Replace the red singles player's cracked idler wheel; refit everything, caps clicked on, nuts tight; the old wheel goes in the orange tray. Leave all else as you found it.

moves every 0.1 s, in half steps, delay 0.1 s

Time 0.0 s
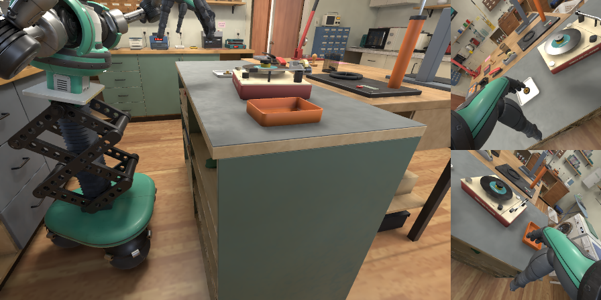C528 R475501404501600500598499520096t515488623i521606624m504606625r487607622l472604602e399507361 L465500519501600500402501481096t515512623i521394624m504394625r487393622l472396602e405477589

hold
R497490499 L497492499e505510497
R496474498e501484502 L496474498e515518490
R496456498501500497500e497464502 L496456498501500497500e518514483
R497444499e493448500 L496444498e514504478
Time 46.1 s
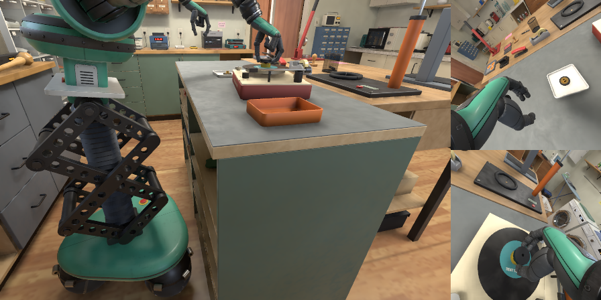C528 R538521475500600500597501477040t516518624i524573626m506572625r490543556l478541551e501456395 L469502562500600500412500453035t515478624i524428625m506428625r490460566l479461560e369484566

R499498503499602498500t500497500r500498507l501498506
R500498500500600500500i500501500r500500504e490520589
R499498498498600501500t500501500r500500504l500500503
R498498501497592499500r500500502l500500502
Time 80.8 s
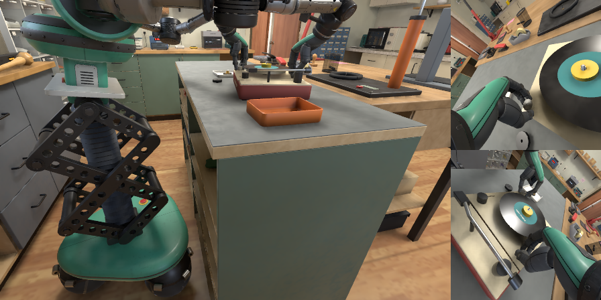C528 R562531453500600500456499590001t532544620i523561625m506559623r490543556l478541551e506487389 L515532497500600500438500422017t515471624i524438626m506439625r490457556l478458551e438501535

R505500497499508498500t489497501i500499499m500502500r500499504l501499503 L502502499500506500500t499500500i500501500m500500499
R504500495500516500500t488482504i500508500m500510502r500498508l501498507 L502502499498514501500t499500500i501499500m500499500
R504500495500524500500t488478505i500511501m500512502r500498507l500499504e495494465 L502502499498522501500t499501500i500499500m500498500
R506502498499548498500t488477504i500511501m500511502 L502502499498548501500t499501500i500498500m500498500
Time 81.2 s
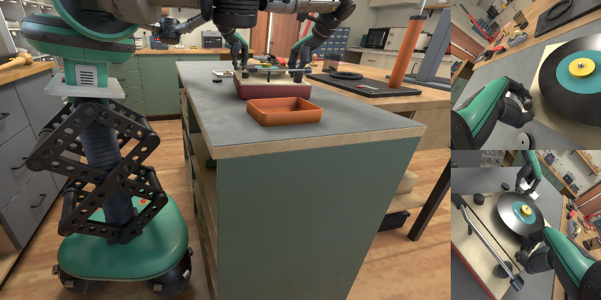C528 R562531453500600500463499593015t528535622i523565625m506565624r490541562l479540556e505487387 L515532497500600500432500426021t515473624i525436626m506438625r490457556l478458551e438501536

R503502501497580499500t485486500i500505500m500505500r500500502l500500502 L502502499500580500500t499503500i500497500m500497500
R497500499500600500500t493497500i500501500r500500502l501499503 L500502500500598500500t500507500i500490500m500491500r500502503l500501501e446498559
R497502499500602500500t498502500 L497500499498602501500t500506500i499489499m500492500r500502506l501502505
R498502501500596500500t502504500e479476449 L499498498498598501500t500502500i499490499r500502506l500501504
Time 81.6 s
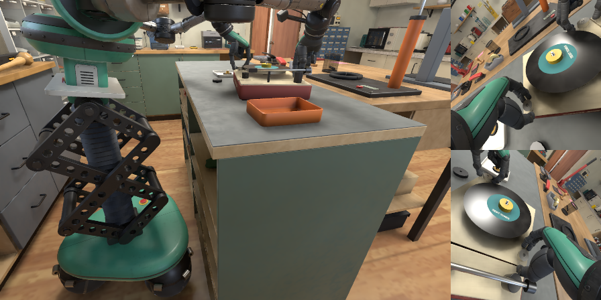C528 R562531453500600499520501598039t513518624i523572625m506572625r490540566l479539559e502485371 L515532496500600501403500474031t515478624i524431626m506431625r490459557l478459552e430501545

R498502501500592500500 L501494502497594499500r500500503l500501503
R498502501500592500500 L502490503497594499500i500501500r500500502l501502503
R499502503500596500500i501501500e503500508 L499492503497598499500i500504501r500500502l501501503
R501502502499602498500 L500496500497602499500
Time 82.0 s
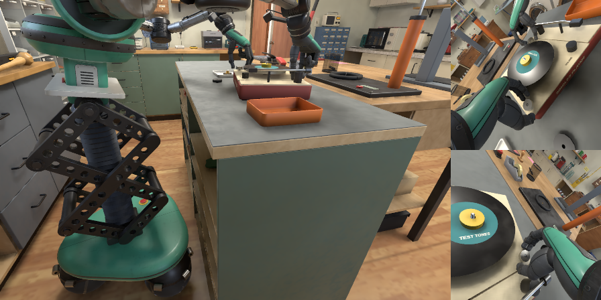C528 R562531453500600500576500565035t515521624i523571625m506572625r490540566l479539559e499481364 L515531496499600501409499541037t515478624i523425625m506428625r490460563l479461557e424501550

R503502501497608499500 L501498502497606499500r500500502l500500502
R503502501497610499500 L501500502498608501500r500500502
R503502501497612499500e527494586 L500504500499610498500r500500502l500500501
R501502502497610499500i499500500e524488595 L501510497499608498500
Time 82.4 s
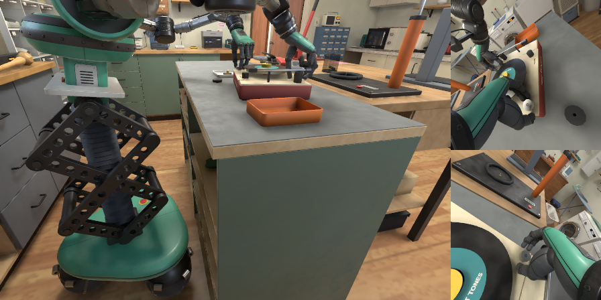C528 R562531453500600501600500494036t514522624i524572625m506572625r490540566l479539559e502481372 L515531497499600500462499592035t515478624i523428626m506429625r490460565l478462559e429500545

R499500503497576499500 L500508500499576498500
R498500501498534501500 L500502500500534500500
Rt502501500
hold
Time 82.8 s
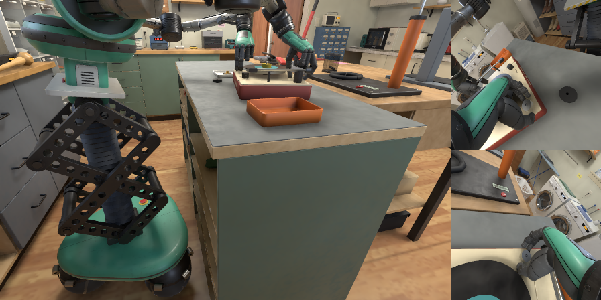C528 R562531453500600501588500452035t514522624i523572625m506573625r490540566l479539559e505480385 L515532496500600499505501600035t515478624i523428626m506428625r490460566l478461559e439498535

R500500500
hold
Rt500504500i500496500m500496500 Lt500495500i500506500m500504501
L501500502500498500500
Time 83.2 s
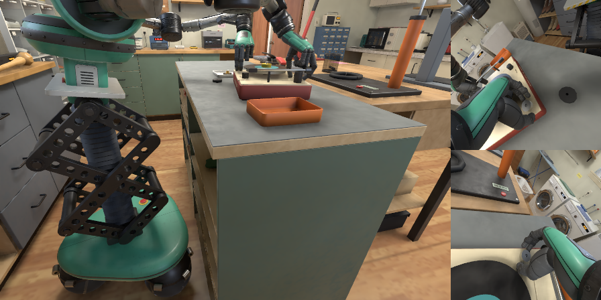C528 R562531453500600500588500452034t515523624i523571625m506572625r490540566l479539559e505480386 L515532496500600500505500600033t515477624i523429626m506429625r490460566l478461559e439497535

R500500500500498500500i500496500m500496500 Lt500495500i500507500m500505500
Rt499504500i500496500m500496500 L500500500500498500500t500496500i500507500m500506500
Ri500496500m500496500 Lt500496500i500506500m500506500
R500500500500498500500t500504500i500496500m500496500 L498500501500498500500t500498500i500502500m500506500
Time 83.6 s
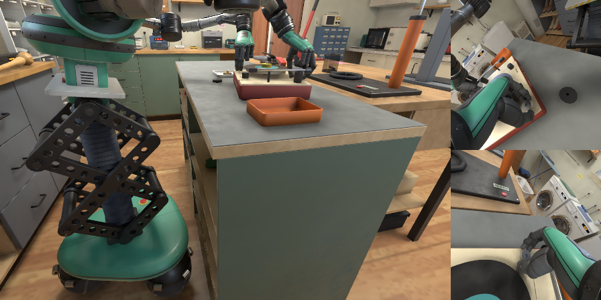C528 R562531453500600500588500453025t515527624i523566625m506567625r490540566l479539559e505480386 L515532496500600500504500600022t515473625i524436626m506435626r490460566l478461559e439497535

Rt500504500i500498500m500501500 Lt501492498i500506498m500504498
Rt500502500m500499500 L499502503500498500500t502481494i499511496m500508496r500500497l501499498
R498502501500482500500t501512497i499494498m500494498r500500498l500500499 L501502502500482500500t503472489i498515494m499513493
R499502498500442500500t502522492i499489496m500489496r500500497l500500497e489496445 L500500500503442501500r500500497l501499497
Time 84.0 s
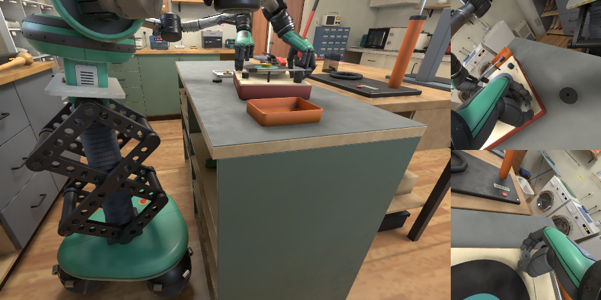C528 R562531453500600501589500455022t515529625i524565626m506566625r490540566l479539559e505480385 L515532496500600500502500600018t514471624i525438626m507436625r490460564l479461558e439498536

R498502497500406500500t503527489i498486495m499487494l501500497 L500500500503406501500t504473490i497515495m499514494r500500497
R498502497500388500500t501525490i499491497m499488495r500500497 L500502500502388499500r500500497l500500498e430512565
R501500497503388501500t499525490i498490497m499487495r500500497l501501497 L501502502499386498500r500500497l500500498
R501500497503394501500i498489497 L501502502499394498500i496515495r500500497l500500498e458508531
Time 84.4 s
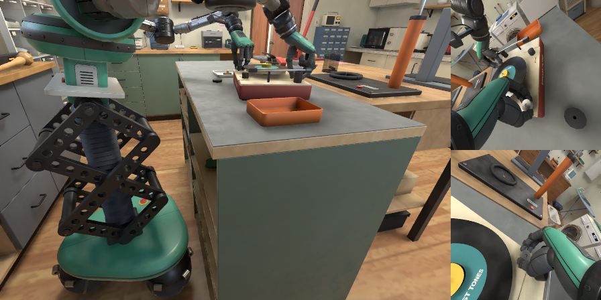C528 R562531453500600499598501519015t518532623i523561624m505564624r490540563l479539556e502480372 L514532496500600501440499580017t514469624i525439625m506436625r490460561l479460555e429501546

R503500498502400499500r500500497l500500498 L501502502500400500500e479516512
R505500497502402499500t497524490r500500497l500500498 L502502503502402499500m500515494r500499497l500499498
R505500497502404499500 L502502503503404501500
R508500497503406501500 L502502503503404501500
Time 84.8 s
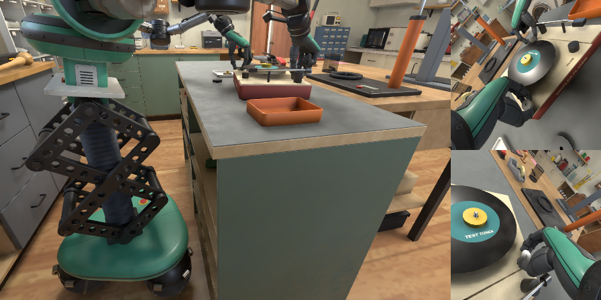C528 R561531453500600499555501584015t518532624i523561625m505563624r490540559l479540553e499483365 L515532496500600500401500513017t516469624i525438626m506436625r490459557l478459552e424503549

R508500497503402501500t496525490i499489496r500501498l500501499 L502502503503402501500r499499499l500499499
R509500499502398499500e525512568 L502502503503398501500e551488458
R511498498502396499500e527508593 L502502503501396502500
R512498499502400499500t495525490m501489496r499501499l500501499e527500617 L501502504501398502500t501474490i496517494m500513494r500498499l500500499e559484441
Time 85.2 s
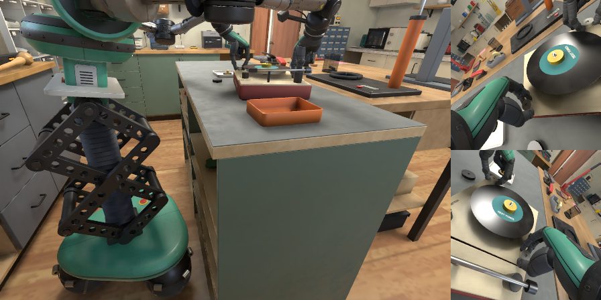C528 R561531452500600499496501600015t519532624i524561625m505563624r490541557l479541552e502486372 L515532496500600500412500452017t517469624i525438626m506437625r490458557l478458552e431502544

R508498502502432499500 L499500503501432502500
Rt493524490m500488495r500501499 L499500503503472501500
R507498503500494500500
hold
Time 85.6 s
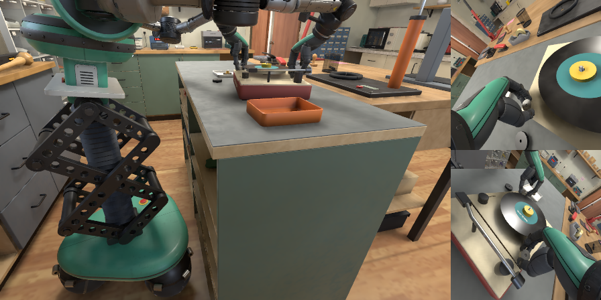C528 R562531452500600500457500590016t519532624i524561625m506564625r490542556l478541551e506486387 L515532496501600500438501422017t517470624i524438626m506437625r490457556l478458551e439500535

hold
R506498501499504498500t494519493i498491497m500490496r500501500 L501502502498504501500t499478492i498514495m500510495
R503498498499510498500t497507498i499496499m500496499 L502502499498510501500t499492498i499505499m500504499
R504498499501518497500t500499500i500501500m499500500r500499500 L502502499498520501500t500501500i500499500m500499500
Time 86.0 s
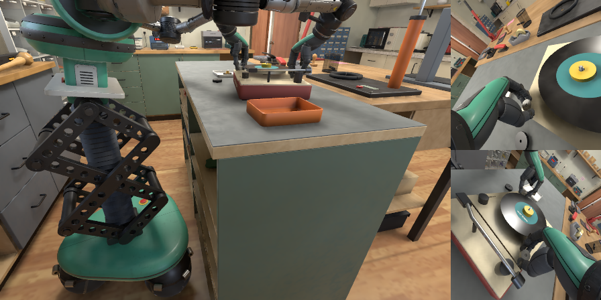C528 R561531452499600500458500591016t518532624i524561625m507565625r490542556l478541551e506486388 L515532496501600500437501422017t517470624i524438626m506437625r490457556l478458551e439500535

R504500499502530499500t501499500i500501500m500501500r500499500 L502502499499532503500t500501500i499498500
R503500501500562500500t500499500i500502500m500501500 L502502499499562503500t500501500i499498500m500498500e466494543
R501500502498592501500t500498500i500502500m500502500 L499502498498592501500t500501500i500497500m500498500
R498500501500602500500t499495500i500505500m500504500r500500501l500500501 L497500499498602501500t499504500i500493500m500495500r500501501l500500501
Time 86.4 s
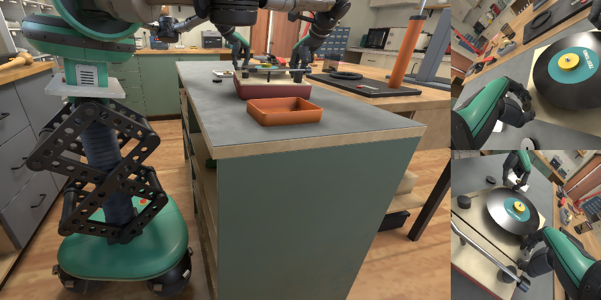C528 R562531452500600499490501599021t518529624i525564625m506567626r490542556l478541551e504486378 L515532496499600501415500447022t518473625i523436626m506435625r490457556l478458551e435500540

R497502502502600499500t498492500i499507500m500507500r500500503l500499503 L497500499497600499500t498507500i500489500m500493500r500502503l501501504e449498549
R499502503502594499500i499507500m500507500r500499503e483476458 L499496498497596499500i500490499r500504505l500501503
R501502504500592500500t498497500i499503500r500499506l501498505 L500492500497594499500t498502500r500502506l501502505
R501502504498594501500i500502500m500504500l500500504 L500490500497596499500i501498500l500500503
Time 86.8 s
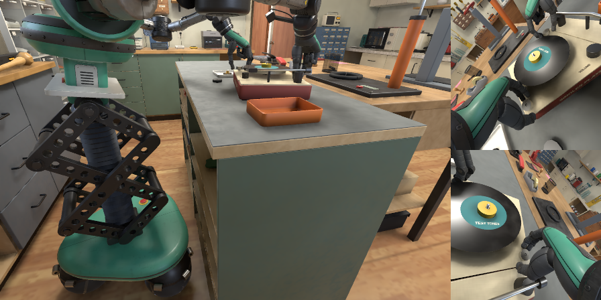C528 R562531452500600500556500583035t516522624i524572625m506573625r491541559l478540554e499483364 L515531496499600501401499514037t516479625i523426625m506428626r490460560l478460554e425499550

R499502503498602501500i500501500m500502500r500500504l500500503e508502519 L498494501497604499500i500502500l500499503
R501502502500608500500l500500502 L499498503497608499500i500504500r500500502l500500502
R504502502499612498500m500497500r499500502 L501496502497610499500r500500502
R504502502497612499500l500500501e528494580 L502500499497610499500r500500502
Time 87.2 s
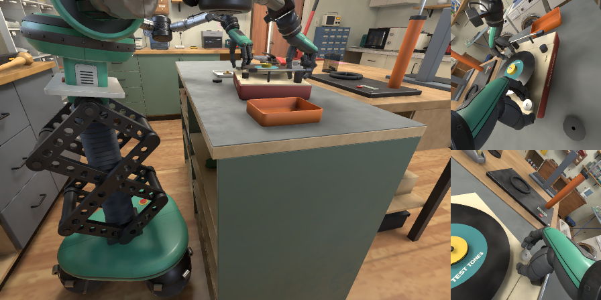C528 R562531453500600501597500524037t515522624i524572625m506576625r491541564l478540558e500482367 L514531496500600501436499577036t515478625i524427625m506428625r490460564l478460558e425499549

R504500502497612499500m500497500r500500502l500500501 L502506499497612499500r500500502l501500501
R504500502497594499500i500499500e520488590 L500508500497594499500l501500501
R499500503497554499500t501505500i500498500m500497500l501499501 L500504500500554500500
Rt501514498i499494499m499492498r500500497l501500499 Ll500501501
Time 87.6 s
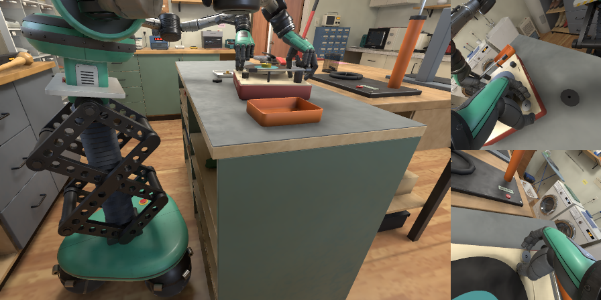C528 R563531453501600501589500455037t515522624i524572625m507575626r490540566l478540559e505480383 L515532496500600499502501600035t515478625i524428625m506428625r490460566l479460559e438498537

R494500499498504501500t502521495i499490498m499488496l501500497 L497500499
Rt500495500i500502500m499497499r500500501l500500501
R496500498t499491501m499495499r500500502l500500502 L498500501500500500500
Rt499489501l500500502
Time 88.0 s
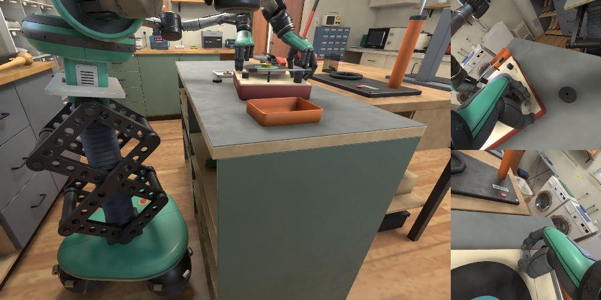C528 R563531454501600500588499452029t516527623i523568624m507576626r490540565l479539559e505480386 L515532497500600500505500600035t515478625i524428625m506428625r490460566l478461560e439497535

Rt500495501m499494499
Rm499493498
Rm499492498
Rm498492497 L499498498
Rt500501500m498491497
Rm498490497
L497498499
Rt501502500m499489497
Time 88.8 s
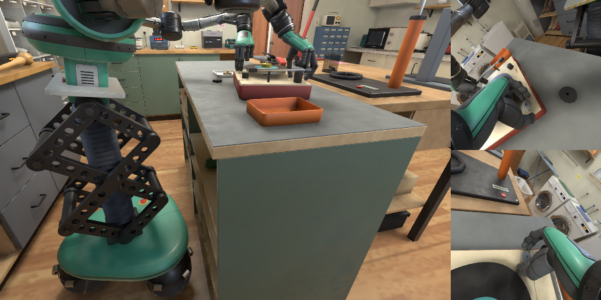C528 R563531454501600500588499452038t514520625i524572625m506575626r490540566l479539560e505480386 L515532496500600500505500600035t515478625i524428625m506428625r490460566l478461560e439497535

Rm499488496 Lt500498500i500501500m500502500
R494500499499500503500 Lt500494500i500504500m500505500
Rm499487496 L497498499500498500500i500504500m500505500
Rt501502500 Lt500494500i500504500m500505500
R494500499498498501500m499487495 Lt500495500i500504500m500505500
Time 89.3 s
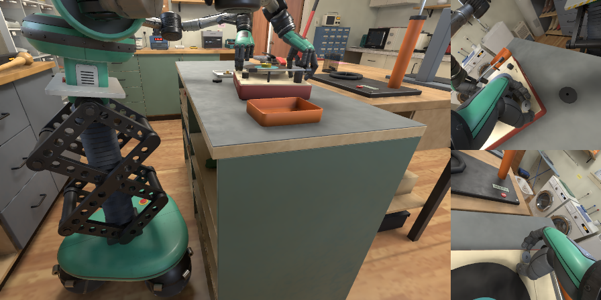C528 R563531453501600500588500453037t515521625i524572625m506575626r490540566l479539560e505480386 L515532496500600500504500600026t515473625i524432625m506433625r490460566l478461560e439497535

Rm499486495 L497498499500498500500t500495500i500504500m500505500
Rt500502499m499488496 Lt500500499i500504500m500500499
Rm500504502 L500500500t500500499i500504500m500500499
R498500501501496502500m500506502 L500500500500496500500i500504500
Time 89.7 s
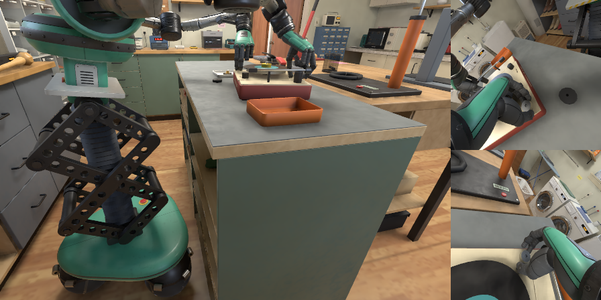C528 R563531453500600500588500453030t516523624i524572625m506565623r490540566l479539560e505480386 L514532496500600500503500600022t515472624i524437625m506434625r490460566l478461560e439497536

R497500499501462502500t499499500m501507502 L500500500502462499500i500502500
R496500498501422502500m501504502 L500500500502422499500t501492498i499502499m500504498r500500499l501500499
R493500497502396499500t499498500e477502409 L499500498502394499500t502485496i499505498m500507497r500500497l501500497e431518569
R496500498503386501500t499498501m500501501 L499500498500386500500t502480494i498509497m500510496
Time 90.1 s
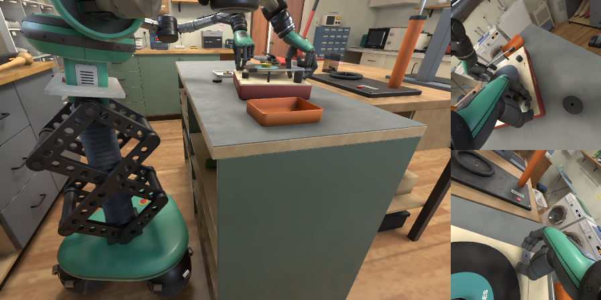C528 R562531453499600500599501488033t515523624i524572625m506570625r490540566l479539560e504480379 L514532496500600501467499595020t515471624i524438625m506434625r490460566l479461559e434499541

R498500497503386501500m500502501 L502500499499388498500t502479493i498511496m500511496r500500497l501500497
R501500497503392501500 L502500499499394498500t503477492i498512496m499513495r500500497l501500497e469512519
R499500498502398499500m500502500 L502500499501398497500t504474491i498513496m499514495
R501500497503404501500 L502500499502402499500i498512496r500500497l500500498
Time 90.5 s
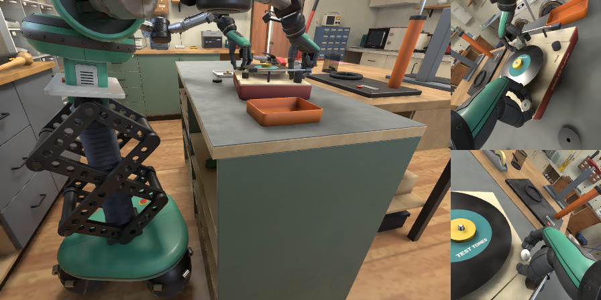C528 R562531453499600499579501562035t515521625i523572625m506571625r490540566l479539560e499481365 L514532496500600500410500544017t514469624i524439625m506435625r490460561l479461555e424501550

R502500496503406501500m500502500 L503500501500404500500t504475490r500500497l500500498
R503500498503404501500 L503500501500404500500l500499498
R503500498502400499500e523514555 L503500501502400499500e548494460
R503500498502396499500m500500501 L503500501503396501500t503475490i497513495r500499498l500499499e559486448
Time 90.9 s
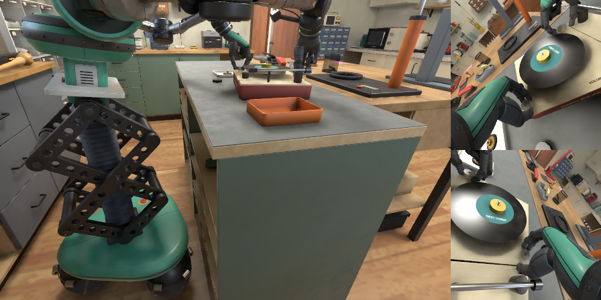C528 R562531452500600499522501598036t515522625i523572625m506573625r490540566l479539560e500485367 L515532496500600500403500476017t515468624i524439625m505435625r490460559l479460553e427502547

R503498498500392500500t500500499m500499500 L504498502501392502500e564484434
R502498499500416500500 L501498502502416499500e549484447
R500498500500458500500 L499498503502458499500r499499499l500499499
Rt500499500
